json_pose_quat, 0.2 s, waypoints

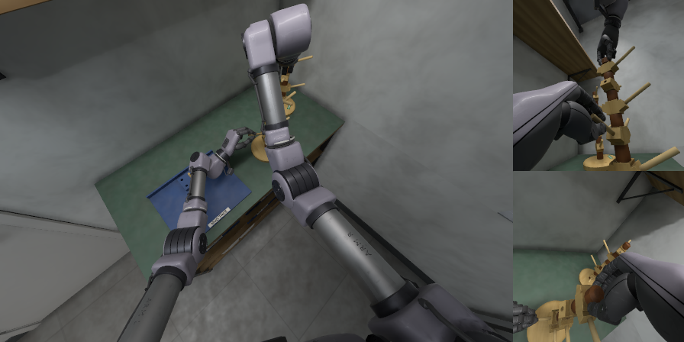R 702 -175 378, 2 0 -100, 96 -27 1, 24, tips 15 26 124, 22 66 126, 5 64 124, -12 42 56, -28 41 50. L 675 -93 164, 31 -90 -29, -48 12 -87, 0, tips 15 -40 123, 21 -57 126, 5 -50 125, -12 -43 56, -28 -40 50. Base. Camera 222 -13 753, 43 -9 -90, -21 -98 0
{"right": {"position": [0.702, -0.175, 0.378], "rotation": [0.004, 0.797, 0.603, 0.007], "gripper": 0.024, "thumb": [0.015, 0.026, 0.124], "index": [0.022, 0.066, 0.126], "middle": [0.005, 0.064, 0.124], "ring": [-0.012, 0.042, 0.056], "little": [-0.028, 0.041, 0.050]}, "left": {"position": [0.675, -0.093, 0.164], "rotation": [0.029, 0.297, -0.746, 0.595], "gripper": 0.000, "thumb": [0.015, -0.040, 0.123], "index": [0.021, -0.057, 0.126], "middle": [0.005, -0.050, 0.125], "ring": [-0.012, -0.043, 0.056], "little": [-0.028, -0.040, 0.050]}, "base": [0.000, 0.000, 0.000]}

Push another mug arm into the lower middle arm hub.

{"right": {"position": [0.699, -0.173, 0.368], "rotation": [-0.001, 0.794, 0.608, 0.001], "gripper": 0.010, "thumb": [0.020, 0.055, 0.113], "index": [0.020, 0.046, 0.119], "middle": [0.005, 0.052, 0.120], "ring": [-0.012, 0.043, 0.056]}, "left": {"position": [0.673, -0.090, 0.164], "rotation": [0.029, 0.298, -0.747, 0.594], "index": [0.021, -0.058, 0.125], "middle": [0.005, -0.051, 0.125], "ring": [-0.012, -0.042, 0.056], "little": [-0.028, -0.041, 0.050]}, "base": [0.000, -0.001, 0.001]}
